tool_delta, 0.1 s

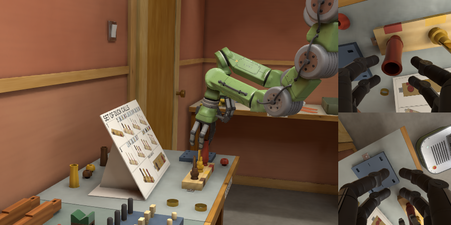R 233 294 1785, 0 100 0, 76 0 -64, 14, tips 18 -15 147, 18 15 147, -18 15 147, -18 -15 147. L 132 365 1601, -18 98 13, -48 3 -88, 49, tips 18 32 146, 18 -32 146, -18 -31 147, -18 32 146. Base. Camera 1301, 0 15 99, 100 -3 0

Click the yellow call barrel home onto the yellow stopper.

R500500500t500500500i500500500m500500500r500500500 L493498476500500500499i500501500m500500500r500501500 B500500500
